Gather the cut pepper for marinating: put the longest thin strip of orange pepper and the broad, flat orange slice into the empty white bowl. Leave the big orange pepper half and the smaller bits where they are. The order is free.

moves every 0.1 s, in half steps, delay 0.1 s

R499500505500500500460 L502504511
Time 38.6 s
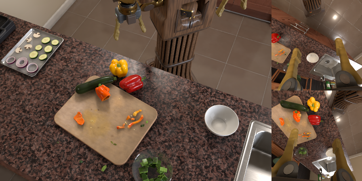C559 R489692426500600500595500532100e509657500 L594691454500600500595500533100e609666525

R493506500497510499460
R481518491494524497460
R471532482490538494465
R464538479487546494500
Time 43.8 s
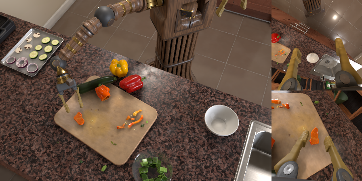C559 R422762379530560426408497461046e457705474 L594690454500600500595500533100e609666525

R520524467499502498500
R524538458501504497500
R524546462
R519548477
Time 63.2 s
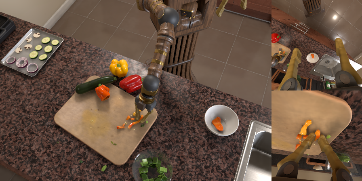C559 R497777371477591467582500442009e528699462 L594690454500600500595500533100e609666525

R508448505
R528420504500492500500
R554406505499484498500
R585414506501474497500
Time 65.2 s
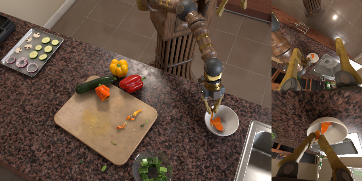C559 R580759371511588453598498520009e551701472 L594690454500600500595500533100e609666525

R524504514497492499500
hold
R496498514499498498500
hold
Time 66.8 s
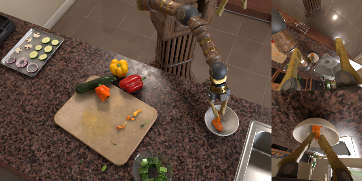C559 R586768371514587453597498525009e552705471 L594691454500600500595500533100e609666525

R494536513499500498510
R494522513
hold
hold
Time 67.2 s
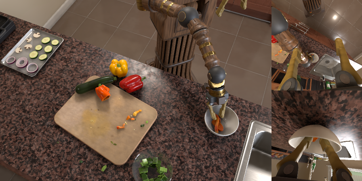C559 R586773371514587452597498525019e552707471 L594690454500600500595500533100e609666525

hold
hold
R494460513
R493422516500500500540
R487386526500500500540e472480489
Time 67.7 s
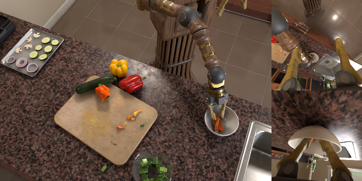C559 R586770371514587452597498525019e552705472 L594691453500600501595500533100e609666525

R478374541500500500540e469452502
R466382560500500500540e465422519
R460400577500500500540e465412535
R463424582500500500524e468424535
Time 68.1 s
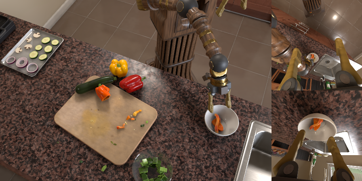C559 R583752376514587452597498525082e548688479 L594691454500600501595500533100e609666525

R468444575e470446527
R479468554
hold
hold
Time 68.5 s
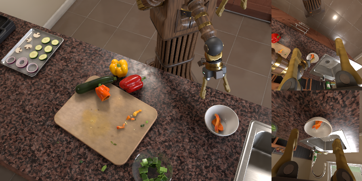C559 R578743386514586451597498525100e544676487 L594690454500600500595500533100e609666525

R498496508
hold
hold
hold
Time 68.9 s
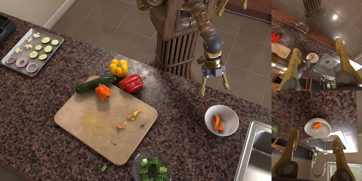C559 R578743387514587452597498525100e543676487 L594691454500600501595500533100e609666525

hold
hold
hold
hold
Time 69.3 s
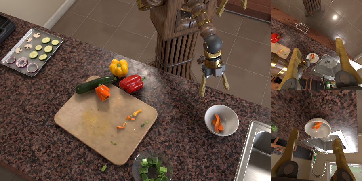C559 R578743387514587452597498525100e543676487 L594691454500600500595500533100e609666525

hold
hold
hold
hold
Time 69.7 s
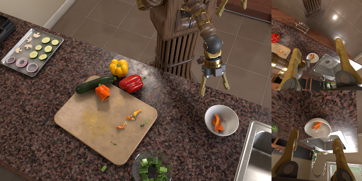C559 R578743387514587452597498525100e543676487 L594690454500600500595500533100e609666525

done
